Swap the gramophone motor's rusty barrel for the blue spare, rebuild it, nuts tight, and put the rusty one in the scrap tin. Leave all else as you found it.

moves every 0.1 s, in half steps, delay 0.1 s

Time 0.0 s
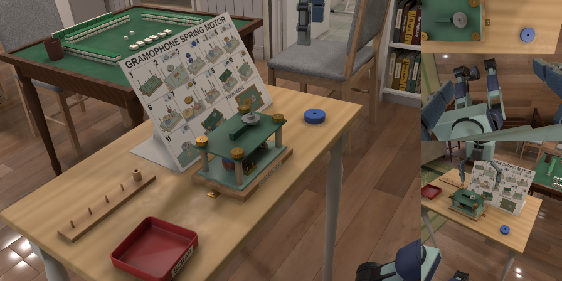C531 R546574474499600500537501593138e599492405

hold
R492504499500522500500
R476508498500554498460
R454524495502578498460
R433546492502586500460
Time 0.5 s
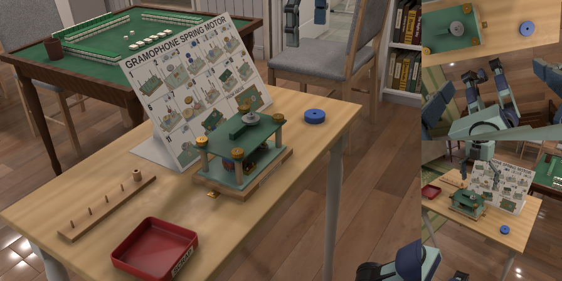C531 R543575474500600500560500580135e597492405

R425562491502590502460
R421570491500592502460
R421572489500592502460
R421574491502592502469
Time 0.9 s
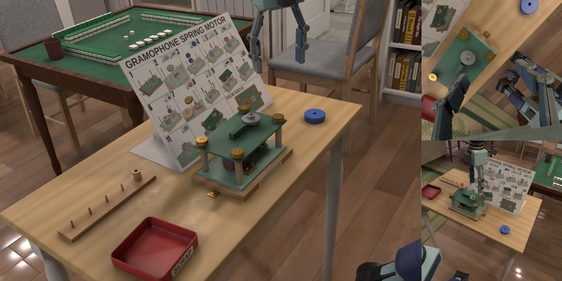C531 R527589472501600500597500524083e583494407

R431574493502592502500
R443570494502592502500e425530493
R460556495502580502500e441526490
R480532497502558502500e469514490
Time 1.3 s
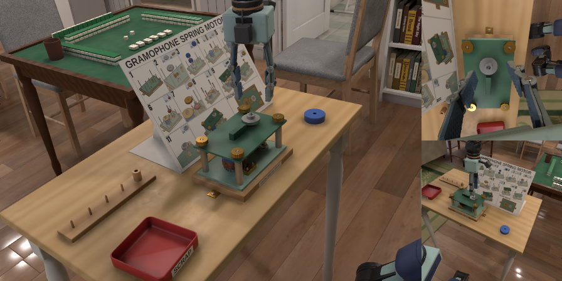C531 R513604470501600500590499457059e565500407

R496514500502534504500e490504495
hold
R500502498500502502500
R500500500500500500500
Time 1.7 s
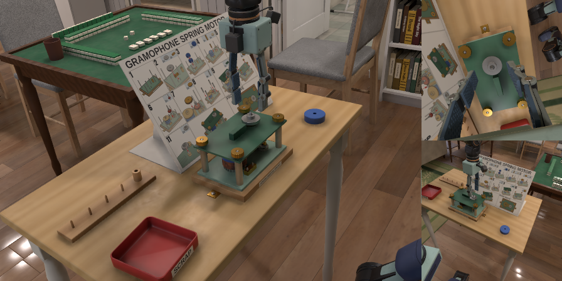C531 R511607470500600500579500439059e560502406

hold
hold
R500502500
R502506500
R502514500
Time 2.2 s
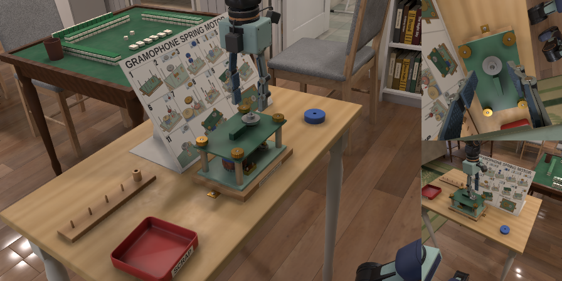C531 R511608470500600500579500439059e560502406

R500520500
R500524500
R500526500
R500526500
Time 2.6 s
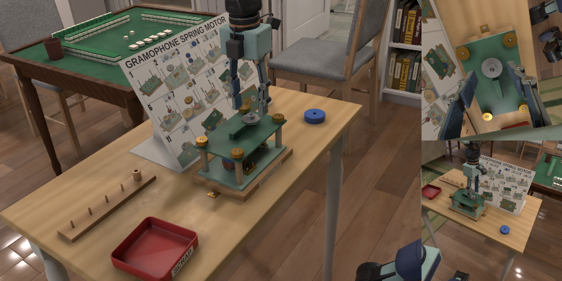C531 R511612470500600500579500439059e559503407

R500526500
R500518500
hold
R500500500
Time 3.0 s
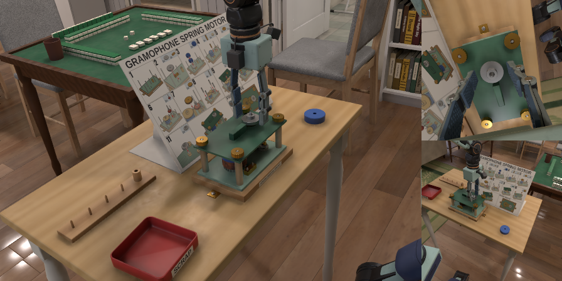C531 R511617470500600500579500439059e556505407

hold
R500500500500500500476
hold
hold
